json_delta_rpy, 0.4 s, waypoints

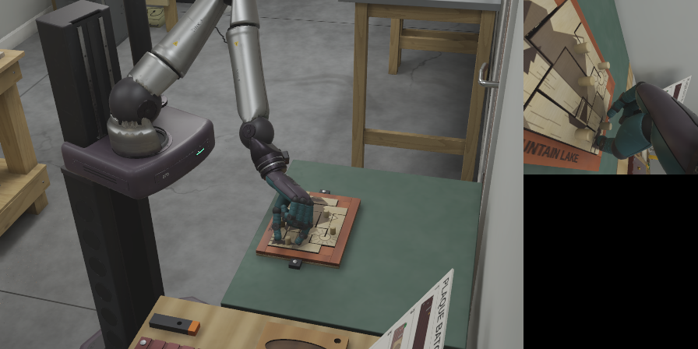R 457 14 34, 15 -59 -79, 99 15 8, 20, tips 15 21 125, 15 69 125, 6 43 74, -10 40 66, -22 39 60. Base. Camera 1142 -951 982, -51 66 -55, 81 59 -5

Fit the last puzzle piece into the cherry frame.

{"arm": {"position": {"x": -3.7, "y": -0.6, "z": 15.9}, "rotation": {"roll": -0.3, "pitch": 0.0, "yaw": 0.5}, "grip": 0.19, "thumb": {"thumb_x": 1.9, "thumb_y": 2.4, "thumb_z": 0.0}, "index": {"index_x": -0.1, "index_y": -0.6, "index_z": -0.1}, "middle": {"middle_x": -0.1, "middle_y": -1.2, "middle_z": -1.2}, "ring": {"ring_x": 0.0, "ring_y": 0.0, "ring_z": 0.1}, "little": {"little_x": 0.2, "little_y": 0.0, "little_z": 0.1}}, "base": {"forward": 0.1, "left": 0.3, "turn_left": 0.0}}
